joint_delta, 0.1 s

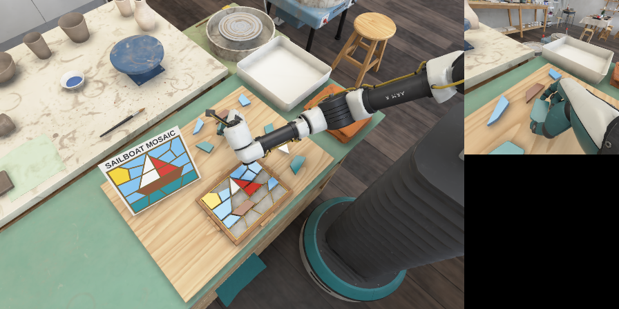R joints 18 38 58 -9 -96 150, 326 -688 64, 17 -46 -87, -93 -38 1, 31, tips 15 15 124, 15 78 126, 7 44 65, -10 41 57, -21 40 53. Torso joints 460. Base. Camera 701 -212 924, -32 -37 -87, -74 68 -1

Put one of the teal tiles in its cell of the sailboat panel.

R410499641491581387485t501515498i501485497m500500498r499501499l500501499 B500500500
